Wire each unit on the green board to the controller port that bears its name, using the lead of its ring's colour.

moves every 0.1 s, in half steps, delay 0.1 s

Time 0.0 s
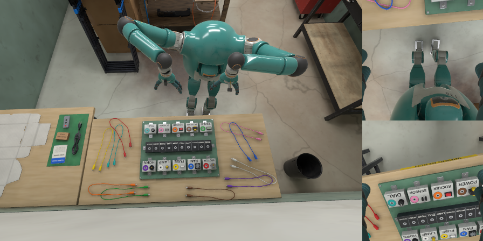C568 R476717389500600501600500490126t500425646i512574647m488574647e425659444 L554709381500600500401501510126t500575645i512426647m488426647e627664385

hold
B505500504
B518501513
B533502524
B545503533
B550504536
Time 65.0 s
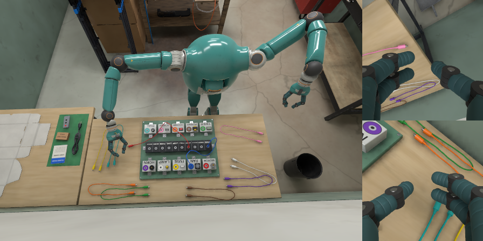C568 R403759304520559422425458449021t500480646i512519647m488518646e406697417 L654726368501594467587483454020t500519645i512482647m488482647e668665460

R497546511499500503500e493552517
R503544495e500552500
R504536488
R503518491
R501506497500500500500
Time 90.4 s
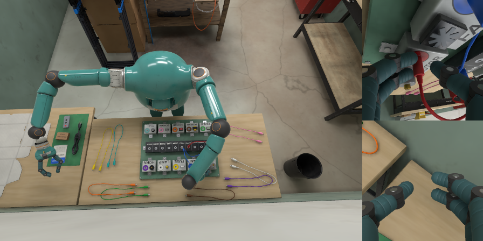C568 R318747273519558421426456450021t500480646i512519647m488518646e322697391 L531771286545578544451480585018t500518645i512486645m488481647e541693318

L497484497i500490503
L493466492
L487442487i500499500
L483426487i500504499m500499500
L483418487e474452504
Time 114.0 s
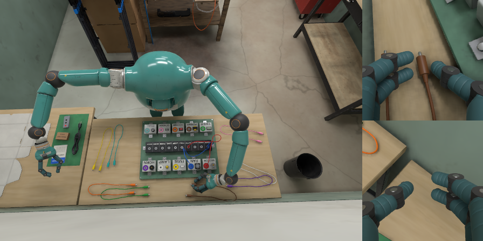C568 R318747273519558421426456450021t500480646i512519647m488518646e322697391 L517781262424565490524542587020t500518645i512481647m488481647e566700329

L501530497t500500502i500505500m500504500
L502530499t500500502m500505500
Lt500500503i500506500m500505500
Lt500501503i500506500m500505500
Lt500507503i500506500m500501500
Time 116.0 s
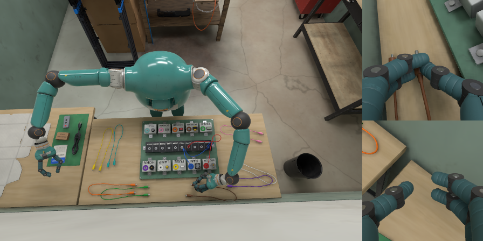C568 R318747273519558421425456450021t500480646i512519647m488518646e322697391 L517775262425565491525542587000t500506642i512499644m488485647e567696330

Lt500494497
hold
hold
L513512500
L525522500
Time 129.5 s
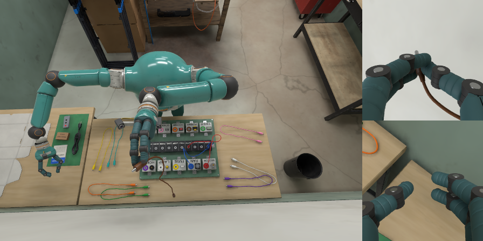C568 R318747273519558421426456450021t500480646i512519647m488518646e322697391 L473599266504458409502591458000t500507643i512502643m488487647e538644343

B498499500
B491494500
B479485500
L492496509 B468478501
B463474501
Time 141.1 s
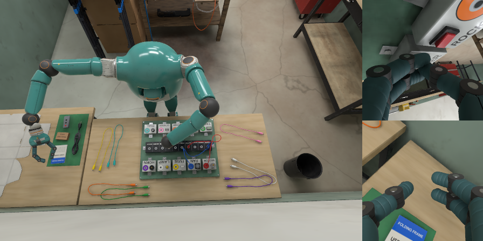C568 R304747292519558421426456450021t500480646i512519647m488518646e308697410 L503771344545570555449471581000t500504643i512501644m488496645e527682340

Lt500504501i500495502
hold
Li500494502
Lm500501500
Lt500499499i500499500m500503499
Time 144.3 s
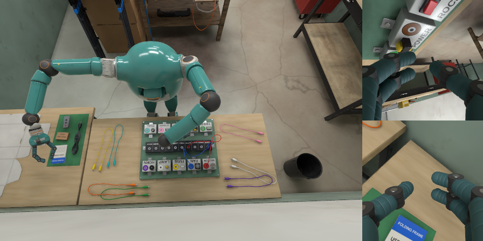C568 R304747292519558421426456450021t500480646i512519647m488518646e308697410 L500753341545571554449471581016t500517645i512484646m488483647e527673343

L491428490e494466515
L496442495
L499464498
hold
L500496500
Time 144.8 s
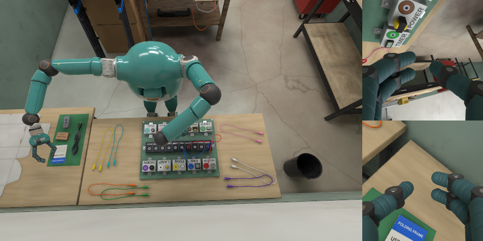C568 R304748292519558421426456450021t500480646i512519647m488518646e308697410 L499738339545571554449471581016t500517645i512484646m488483647e526664347

hold
hold
L502496512497500503500
L503488528492502507500
L507482546484500514500
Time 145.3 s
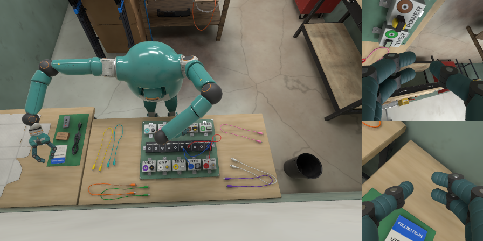C568 R304748292519558421426456450021t500480646i512519647m488518646e308697410 L499737341545572553449471581016t500517645i512484646m488483647e527664348

L511480564475500521500
L512484576471500526500
L513492578469500527500e590470582
L511498572473500526500e579482579
L507500561477500520500
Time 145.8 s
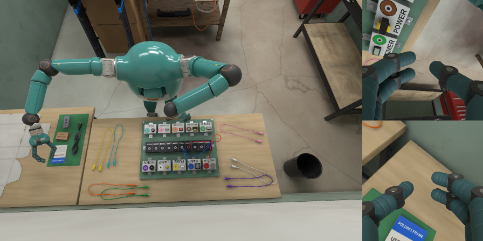C568 R304747292519558421426456450021t500480646i512519647m488518646e308697410 L501733358527591531455483588016t500517645i512484646m488484647e547654365

L506500551484500516500
L506500542489500512500e547520535
L506502530494500506500e535522518
hold
L501500502500500500500
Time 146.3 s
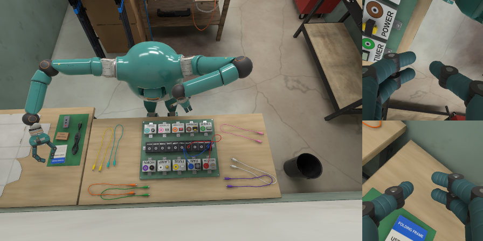C568 R304747292519558421426456450021t500480646i512519647m488518646e308697410 L502734370516597519456490589016t500517645i512484646m488484647e561656378

hold
hold
B497500500
B489500500
B477500500
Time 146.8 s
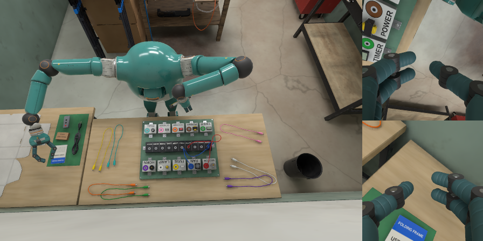C568 R304748292519558421426456449021t500480646i512519647m488518646e308697410 L502734370516597520456489589016t500517645i512484646m488484647e562657378

B465500500
B455500501
B448499501
B442499500
B438500500
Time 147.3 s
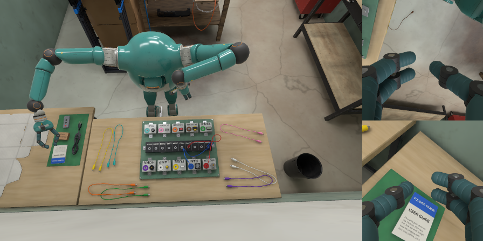C568 R303748315519558421426456449021t500480646i512519647m488518646e307697430 L501734393516597520456489589016t500517645i512484646m488484647e561657398

B436500501
B435499501
B438499500
B443500500
B448500501
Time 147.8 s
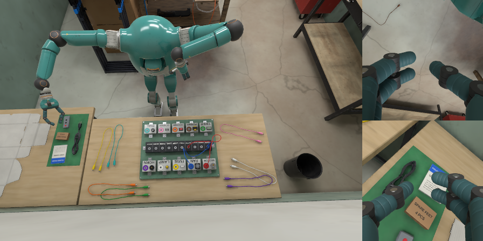C568 R301747351519558421426456449021t500480646i512519647m488518646e305697465 L499733429516597519456489589016t500517645i512484646m488484647e559657434

B457500501
B466500500
B477500500
B488500500
hold
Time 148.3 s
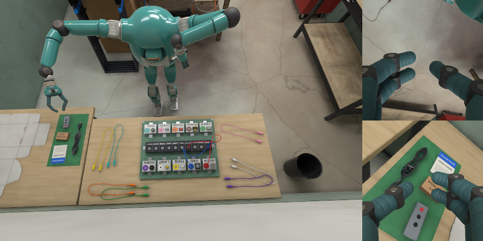C568 R301747370520558421426456449021t500480646i512519647m488518646e304697487 L498733449516597519456490589016t500517645i512484646m488484647e558657456

hold
hold
hold
hold
hold
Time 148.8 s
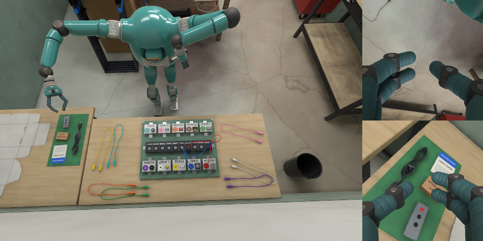C568 R301747369520558421426456449021t500480646i512519647m488518646e304697487 L498734448516597520456489589016t500517645i512484646m488484647e558657456

hold
L506508481496498501500
L514518460491496503500
L521528443487494506500
L525534429484494508500
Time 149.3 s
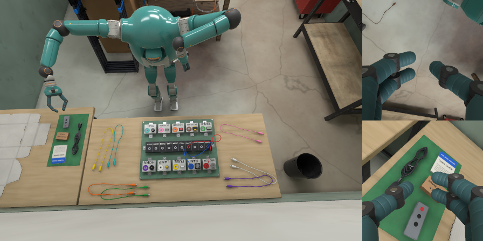C568 R301747370520558421426456449021t500480646i512519647m488518646e304697487 L500736442514598515454493589016t500517645i512484646m488484647e559658457

L528538419481494506500
L531540414481492506500e518524503
L529540417481492506500e513520500
L527536424481492506500e513520500
L522530438483494506500
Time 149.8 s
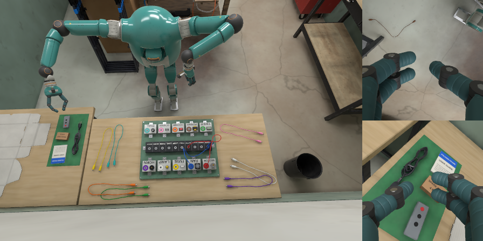C568 R301747370520558421426456449021t500480646i512519647m488518646e304697488 L508747420508600500448504585016t500517645i512484646m488484647e564666457

L517522455489496504500
L508510474492498503500
hold
L500500500
hold
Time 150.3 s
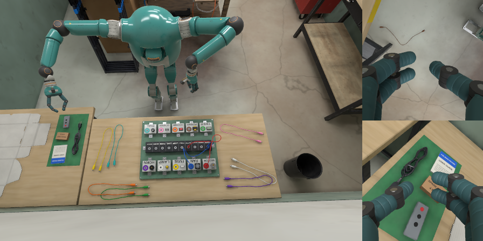C568 R301747370520558421426456449021t500480646i512519647m488518646e304697487 L511751411505600493446509584016t500517645i512484646m488484647e566669457

hold
B500504500
B499511500
B497518500
B496524500
B496528500
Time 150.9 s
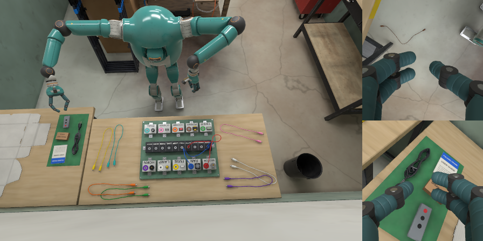C568 R305748370520558421426456449021t500480646i512519647m488518646e308697488 L515751412505600493446509584016t500517645i512484646m488484647e570669458

B495531499
B495532499
B495532500
B495530500
B496525500
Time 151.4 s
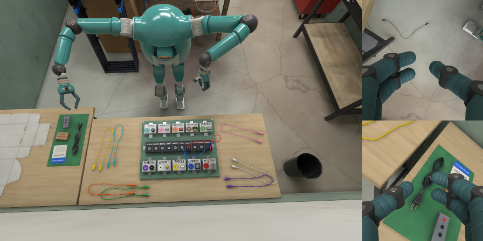C568 R322747374519558421426456449021t500480646i512519647m488518646e325697492 L532751415505600492446509584016t500517645i512484646m488484647e587669461

B497519500
B498512500
hold
hold
hold
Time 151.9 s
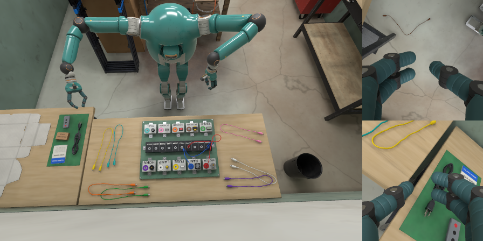C568 R331747376519558421426456449021t500480646i512519647m488518646e334697494 L542751417505600492446509584016t500517645i512484646m488484647e596669463

hold
hold
hold
hold
hold
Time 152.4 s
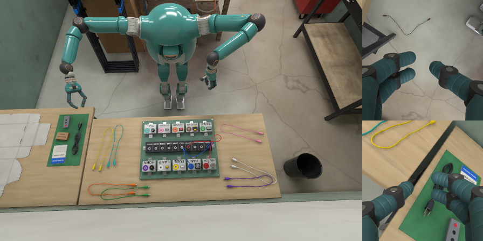C568 R330747376519558421426456449021t500480646i512519647m488518646e334697494 L541751417505600492446509584016t500517645i512484646m488484647e596669463

R505500522503500501500 L501526497500508500500
R513500546507500502500 L503554497502518499500
R517502572509502503500 L505578496502524499500
R522500587509502503500 L504588492503528501500
R526498597512502504500 L504596492503532501500e488532464
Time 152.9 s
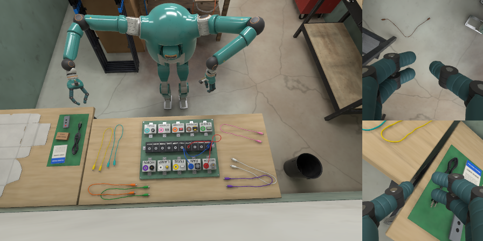C568 R333748385518562424426457448021t500480646i512519647m488518646e333697503 L541761416504600493456508589016t500517645i512484646m488484647e595673459

R526500599514502504500e509520592 L504598494502532499500e484534463
R528510598514502504500e513548590 L506600494502532499500e485542461
R531524593514502504500e518550580 L504602494503532501500e483548461
R533544580515500506500e518544561 L503598491503532501500
R535566567516500505500e514528544 L506598492502532499500
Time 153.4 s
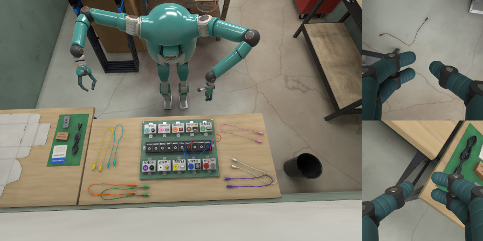C568 R340751413513571431427460445021t500480646i512519647m488518646e336704528 L542789415502600495485505599016t500517645i512484646m488484647e591684448

R535582549516502503500e508508525 L506598492502532499500
R534590539514502504500e503498508 L504598492503532501500
R535594535514502504500 L504600492503532501500
R534594533514502504500 L506598492500532500500
R534594533514500504500 L504598494502532499500
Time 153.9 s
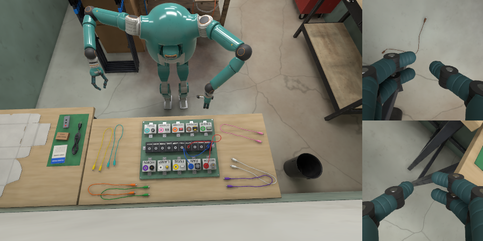C568 R349773427508581442427465441021t500480646i512519647m488518646e338707534 L544816413501600498516502599016t500517645i512484646m488484647e585700438

R532592532514500504500 L504592492503530501500e468564479
R532592532514502504500 L502578493501526502500e475558487
R531586530514502504500 L503560495500520500500e492556501
R525570525509502503500 L501534497500510500500e500538506
R519552519508502504500
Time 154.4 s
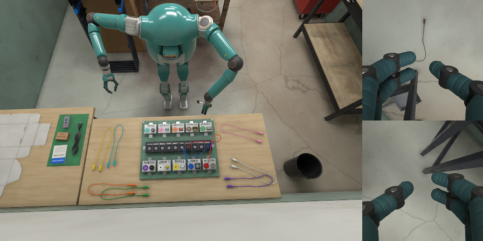C568 R357799436504588452428469438021t500480646i512519647m488518646e338717531 L545840412500600500541500591016t500517645i512484646m488484647e578718434

R510530511
L500500500500500500500
R500500500 L500500500
hold
R500500500
R501504502502500499500 L501504502e505508503
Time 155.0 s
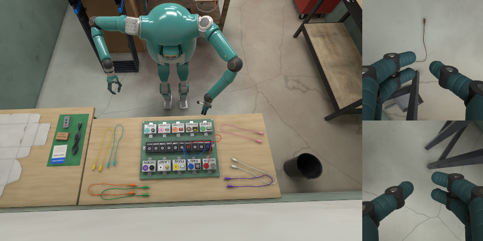C568 R359806439502589455428470438021t500480646i512519647m488518646e339723531 L545841412500600500542500591016t500517645i512484646m488484647e578719434

R501512502e499506498 L499514504502500499500e512522504
R499518503e503518501 L499522504e516534505
R500524500e506526504 L499526503e521538506
R501528502e508532504 L501528502500500500500e520542504
R500534500500498500500e508538504 L501536502e520548504
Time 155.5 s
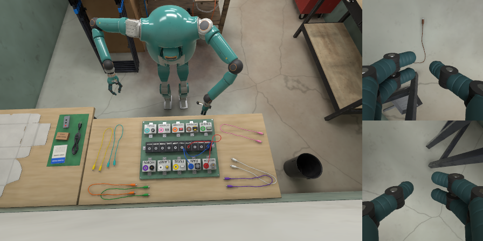C568 R359810440502590456428471437021t500480646i512519647m488518646e340727531 L545846413500600501542499591016t500517645i512484646m488484647e581726436

R500540500e507542502 L502540499e520554504
R500544500500500500500e507546502 L500544500e518558504
R500548500e507550502 L498548501e515562506
R500548500e507548502 L499546498e512558504
R499542498e507544502 L499542498e511552503
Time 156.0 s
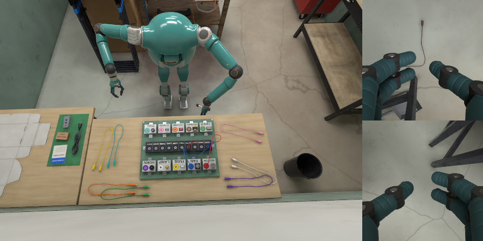C568 R360822440502590457428472437021t500480646i512519647m488518646e342739531 L545858413500600501542499591016t500517645i512484646m488484647e586742437

R499540498e505544503 L499542498e509550503
R500538500e504538501 L499538498e509546503
R500538500e504536501 L500536500e509546503
R500538500e504540501 L500538500e508546504
R500536500e504538501 L500538500e507544502
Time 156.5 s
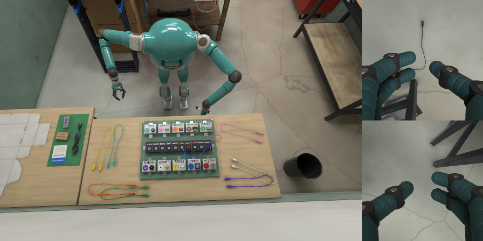C568 R359834440502590457428471437021t500480646i512519647m488518646e343750532 L545869413500600501542499591016t500517645i512484646m488484647e589756438

R500538500e504538501 L499540498e507546502
R499542498e504542501 L499542498e508550504
R501546497e504544501 L500544500e506550504
R500538500e504538501 L500538500e505542503
R501536502e504534501 L500536500e505540503
